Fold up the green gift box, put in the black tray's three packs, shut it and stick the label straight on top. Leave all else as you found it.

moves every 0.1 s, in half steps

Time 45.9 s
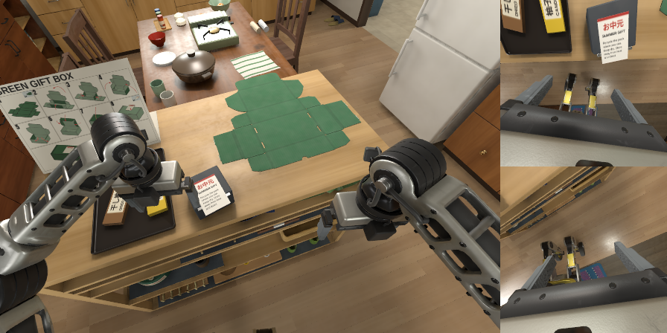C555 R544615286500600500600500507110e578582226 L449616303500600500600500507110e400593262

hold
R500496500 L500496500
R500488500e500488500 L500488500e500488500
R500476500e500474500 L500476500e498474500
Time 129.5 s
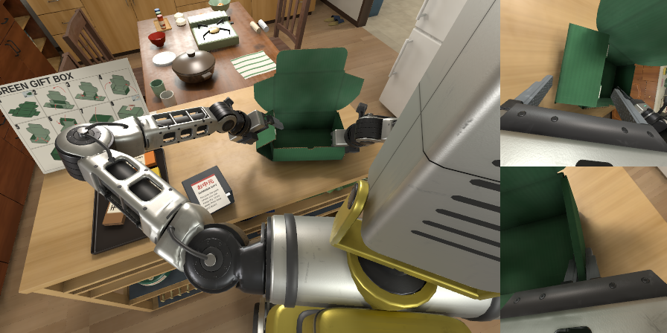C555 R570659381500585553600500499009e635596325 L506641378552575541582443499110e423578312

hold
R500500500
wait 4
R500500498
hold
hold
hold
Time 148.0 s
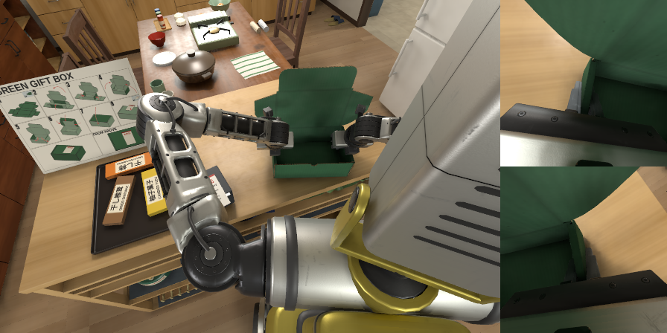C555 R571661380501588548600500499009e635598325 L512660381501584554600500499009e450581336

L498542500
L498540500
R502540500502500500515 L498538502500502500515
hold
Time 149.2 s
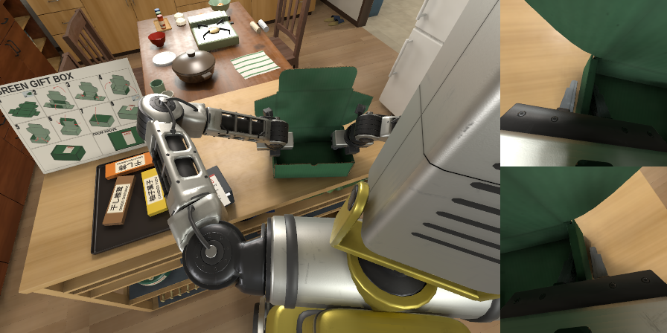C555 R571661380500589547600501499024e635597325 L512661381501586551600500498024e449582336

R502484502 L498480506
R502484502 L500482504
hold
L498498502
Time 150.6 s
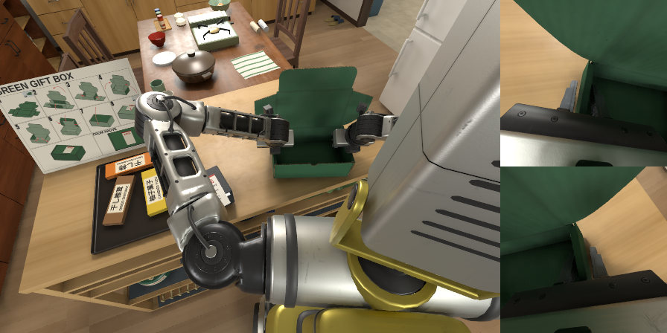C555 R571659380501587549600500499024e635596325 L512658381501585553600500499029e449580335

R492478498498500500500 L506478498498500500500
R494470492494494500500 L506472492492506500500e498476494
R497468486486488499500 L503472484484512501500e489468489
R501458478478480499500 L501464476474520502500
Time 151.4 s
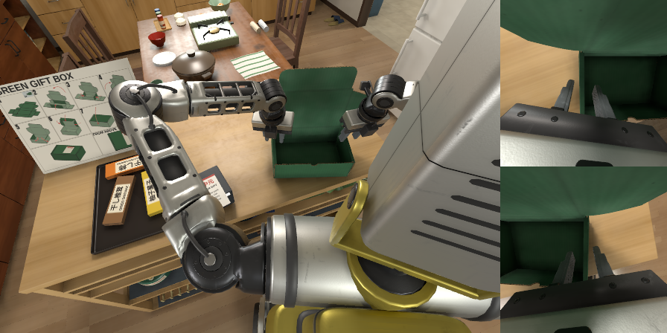C555 R571640372490597524597504526035e638586323 L511640372508597522597497475035e444570330

R559434476515466521495 L424464468488502501500
R577436481530458532500 L408470463494494502500
R582442493536452538500 L407478455494492502500e430504432
R581452511536450536500 L417488447494492502500e436508430
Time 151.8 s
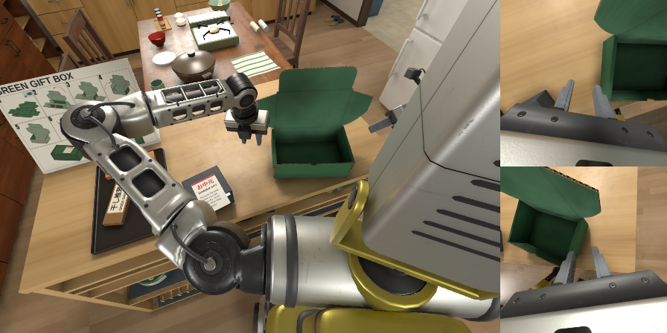C555 R588626369458583536581517557030e659589301 L492634363507598518598497479035e430571318

R574458528536452534500 L426496440496494502540
R555468553538454536500e512538469 L430502434496494502540
R535476578538452536500e485560525 L434504428494492502530
R513486587536454534500 L436506432494492502500
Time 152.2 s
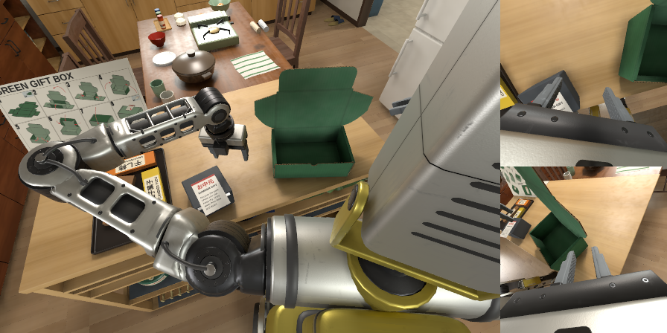C555 R598620382426558534551515585030e662597293 L478634349506599515599497484080e417577301

R497494582534458532500 L437508444496494502500
R486496575532462528500 L437508452496494502500
R460500566523470521500 L425508458494494502500
R431504558515482513500 L410508463494494502500
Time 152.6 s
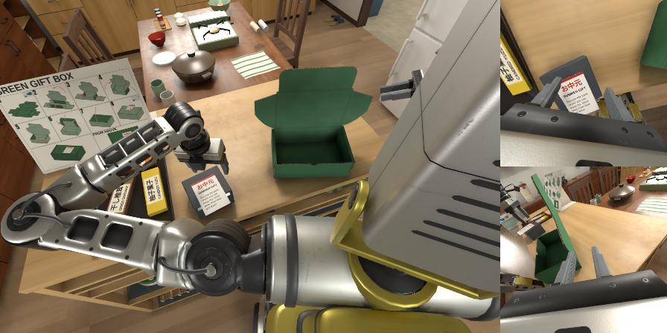C555 R593619397409536523526505596030e649607311 L463635339504599512599497487080e410588283

R424506541508492506500 L398510468494492502500
R435506522504498502500 L394510476494492502500
R462504508 L393508484494492502500e504548440
R484502503 L391508490496492502500e507540451
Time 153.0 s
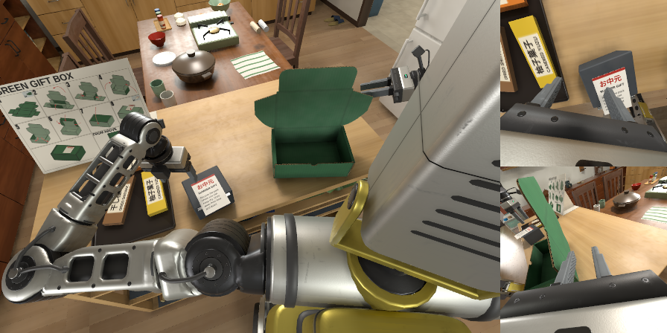C555 R581620402408534522524502597030e641609318 L440637334504600509600497493080e410600267

R498502500 L392508496496492504500e506526468
L392508498494492504500e505514484
L392508502494492504500
L390510503494492504500
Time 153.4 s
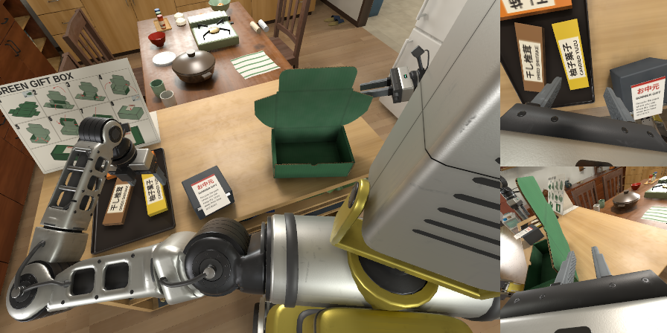C555 R581620402408534522524502597030e641609318 L417639333502600505600498498080e411604261

L390512503496492504500
L392514504496492502500e497492510
L392520504494492504500e495488520
L398530504494492504500e495486524
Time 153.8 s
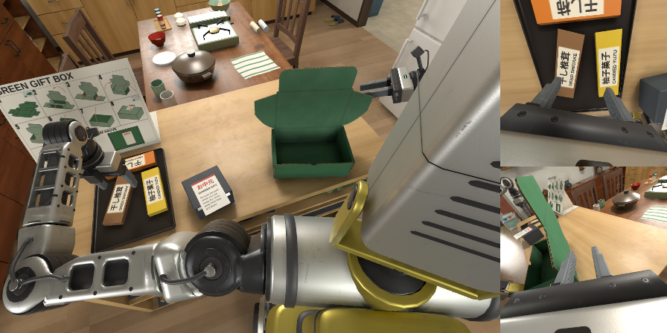C555 R581620402408534522524502597030e641609318 L395643333502600501600498504080e410602263

L428540502496494504500
L462548502498496504500
L486536501
L496514502500498502500
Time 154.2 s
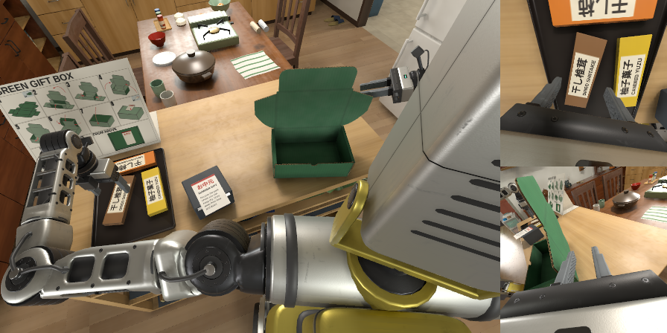C555 R581620402408534522524502597030e641609318 L388651333500600500600500506080e410601265

hold
hold
L498500500
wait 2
R500498502
hold
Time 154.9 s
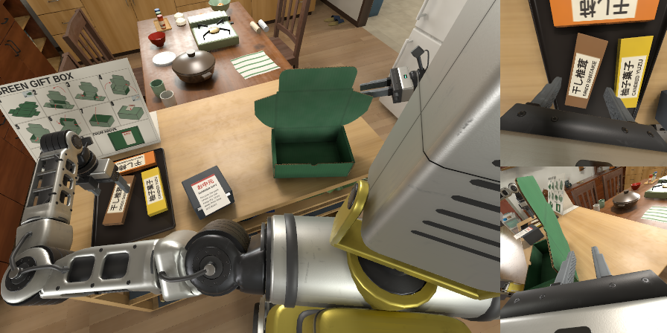C555 R581620402408534522524502597030e641609319 L387651334500600500600500507080e410601265

hold
hold
L500512500500500500496
L498528498
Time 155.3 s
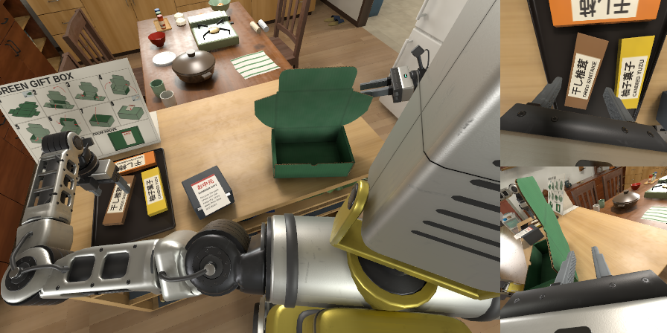C555 R581620402408534522524502597030e641609319 L387652334500600500600500507076e410601265

L496544498
L498550498
L500546500500502500500
L500534502
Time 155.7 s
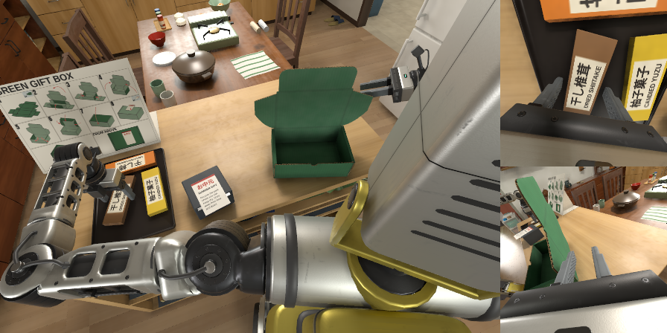C555 R581620402408534522524502597030e641609319 L387662333500600500600500506076e410600265

L500518500
hold
L500500500
hold
L500500500500500500474
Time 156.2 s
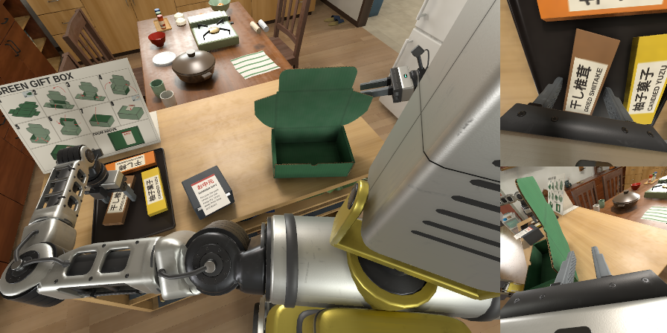C555 R581620402408534522524502597030e641609319 L387664333500600500600500506076e410600266

hold
hold
hold
hold
hold
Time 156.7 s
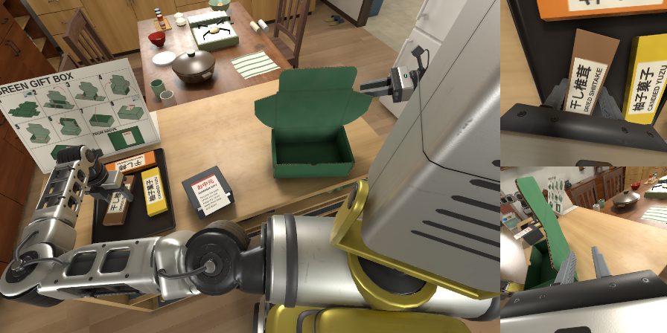C555 R581620402408534522524502597030e641609319 L387664333500600500600500506056e410600265

L500474500e502508496
L506448504
L533436512500506500500
L561438522498518500500
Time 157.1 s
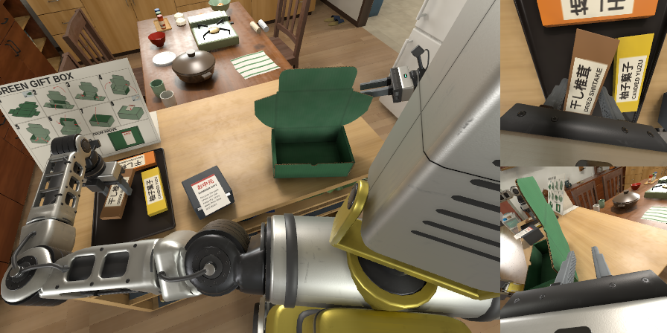C555 R581620402408534522524502597030e641609319 L391653335500600500600500502056e410601265

R500500500 L584450529500538500500
L596466534500554500500
L600476536500562500500
R500500500 L602480536500564500500
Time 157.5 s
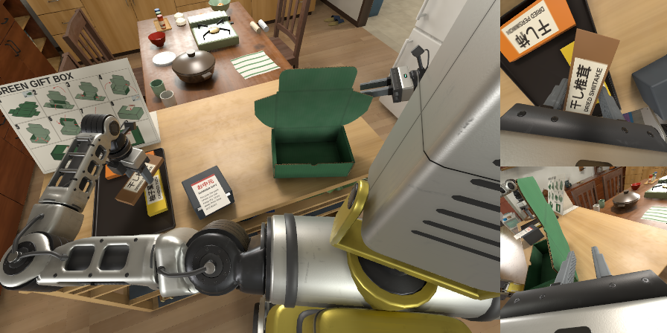C555 R581620402408534522524502597030e641609319 L412646343499600500593501463056e409597270

L602484536500564498500
L602486536500564498500
L602488536500564498500
L602488536500564500500
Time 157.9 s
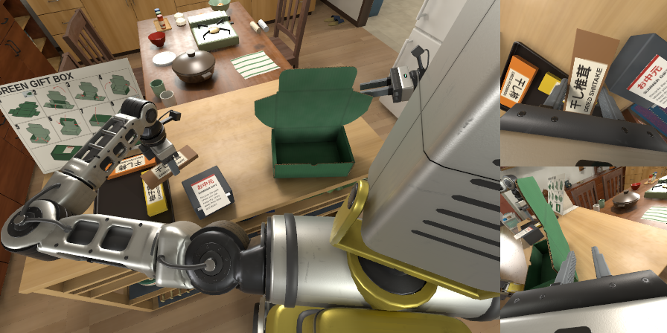C555 R581620402408534522524502597030e641609319 L434643350500600500565500424056e410590281

L602488534500562500500e518456569
L602488534500562498500
L602488534500562498500
L604492532500562500500
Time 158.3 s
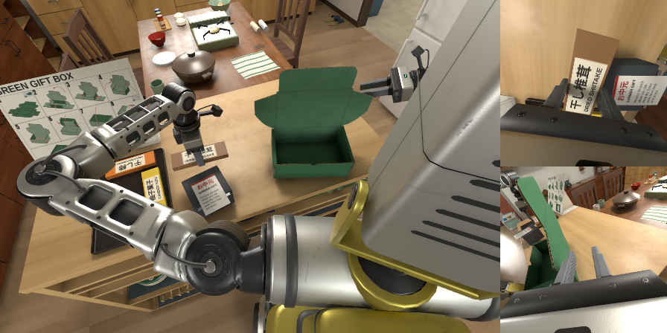C555 R581620402408534522524502597030e641609319 L457641358499600500523500403056e415581297

L604490530502550500500e545460575
L606490528502536498500e550462573
L606490526500520498500e556468573
L606492524e562474570
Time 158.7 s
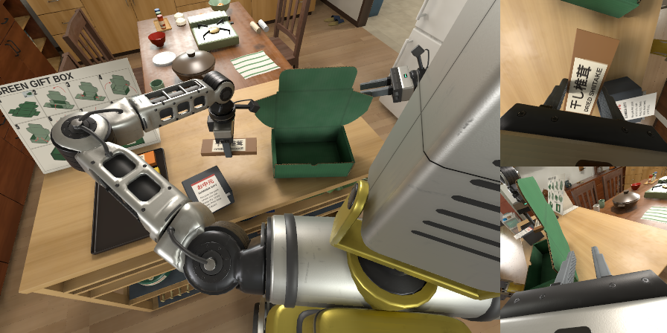C555 R581620402408534522524502597030e641609319 L480639364500600500499500400056e426573314

L605494522e568476566
L607494516
L609494512
L609498506
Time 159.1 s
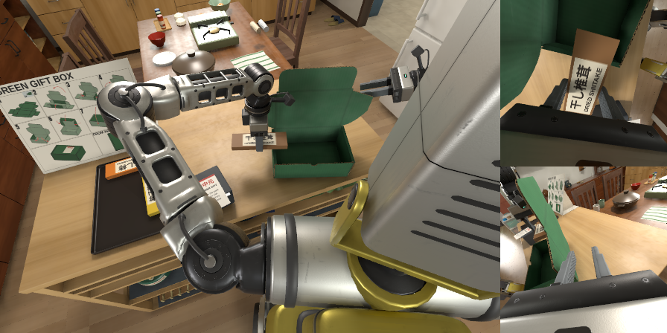C555 R581620402408534522524502597030e641609319 L503638367500600500500500400056e441569328

L608500504e583488545
L608500502e589488541
L608500500e592494537
L604508498e588502531
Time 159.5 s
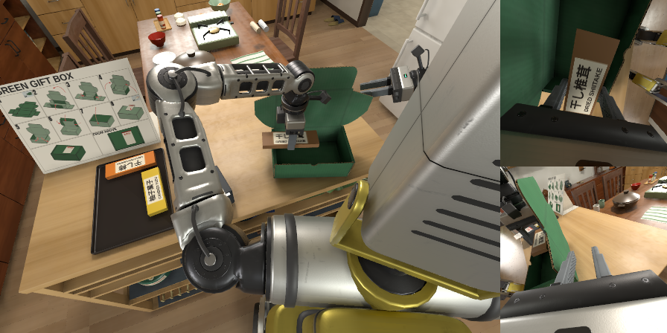C555 R581620402408534522524502597030e641609319 L527638367500600500500500400056e460567337

L586532499
L564558500
L532586502
L506598502e517546513
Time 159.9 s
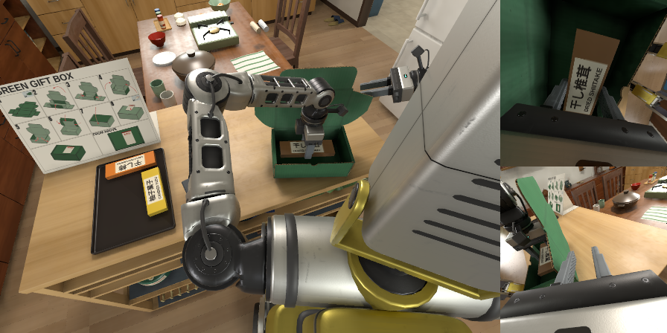C555 R581620402408534522524502597030e641609319 L538652367500600500500500400056e474573342

L494588500
L494564500
L496534500
L498512500
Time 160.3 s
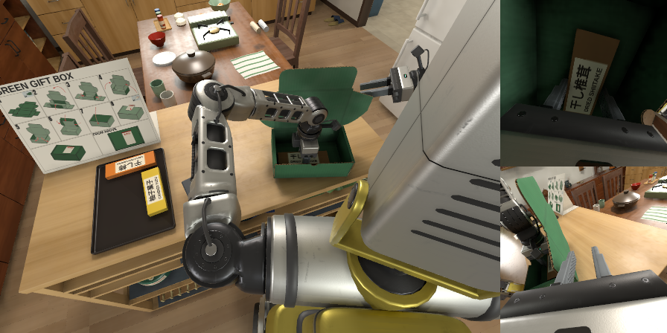C555 R581620402408534522524502597030e641609319 L537664368500600500500500400056e475581344

hold
hold
L500500500
L500500500500500500518
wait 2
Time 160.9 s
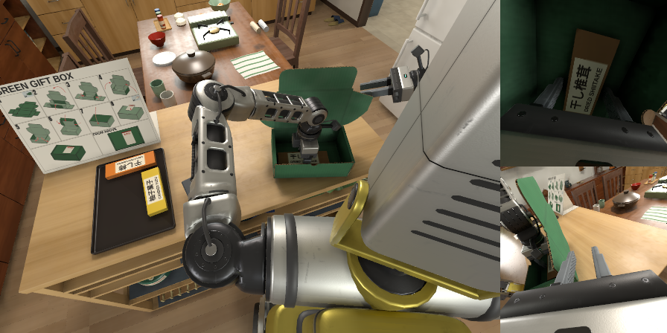C555 R581620402408534522524502597030e641609319 L537664367500600500500500400074e475581344

hold
L500496500
L500476500
L500448500
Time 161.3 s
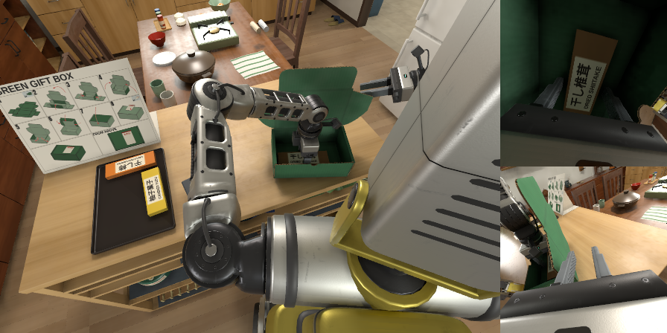C555 R581620402408534522524502597030e641609319 L537660367500600500500500400074e475580343

L498420500e485454489
L488408499e481446485
L462416500
L432438500
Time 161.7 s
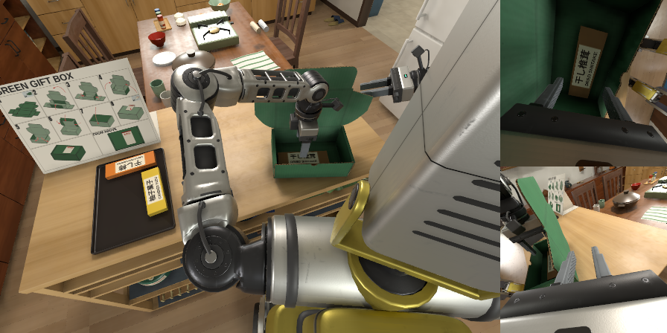C555 R581620402408534522524502597030e641609319 L531643367500600500500500400074e469570340

L408466501
L398486500e414492467
L393498494e414498461
L393502490e413504455
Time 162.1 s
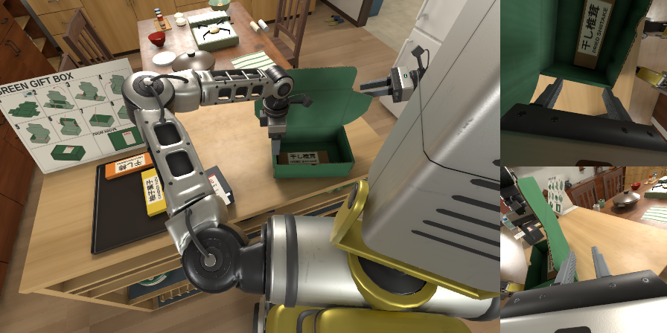C555 R581620402408534522524502597030e641609319 L509640367500600500500500400074e450568333

L395504484e417510451
L397502482e421512445
L397502478500512502500e422516438
L396504474500524502500e426520432
